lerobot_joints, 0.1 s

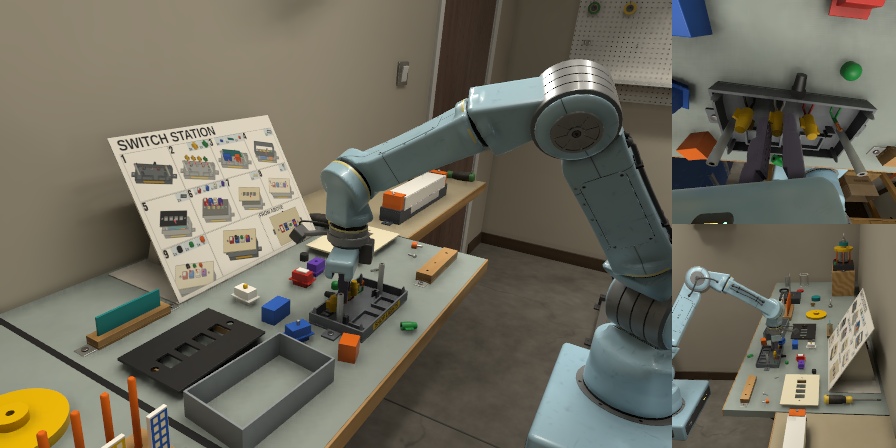R joints -60 36 -47 99 12 69 141, 509 239 37, 0 0 -100, 36 -93 0, 13. Torso joints 405. Camera 125 903 437, 49 -80 -34, -84 -54 5
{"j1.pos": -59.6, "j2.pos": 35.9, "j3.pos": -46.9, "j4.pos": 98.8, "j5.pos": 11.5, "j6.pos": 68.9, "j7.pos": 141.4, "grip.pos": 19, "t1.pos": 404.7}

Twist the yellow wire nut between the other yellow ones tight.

{"j1.pos": -58.2, "j2.pos": 35.0, "j3.pos": -45.3, "j4.pos": 98.1, "j5.pos": 9.7, "j6.pos": 69.3, "j7.pos": 136.7, "grip.pos": 26, "t1.pos": 404.9}
